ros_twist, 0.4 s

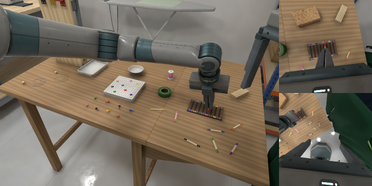R 656 -26 299, 0 0 -100, 0 -100 0, 128. L 778 232 39, 33 9 -94, 61 -78 14, 5. Camera 272 -188 557, 33 72 -61, 91 -42 -1

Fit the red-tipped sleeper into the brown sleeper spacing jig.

right_twist: {linear: {x: 0.000, y: 0.000, z: 0.000}, angular: {x: 0.00, y: 0.00, z: 0.00}}
right_gripper: {position: 0.128}
left_twist: {linear: {x: 0.029, y: -0.023, z: -0.011}, angular: {x: -0.01, y: -0.03, z: 0.04}}
left_gripper: {position: 0.000}
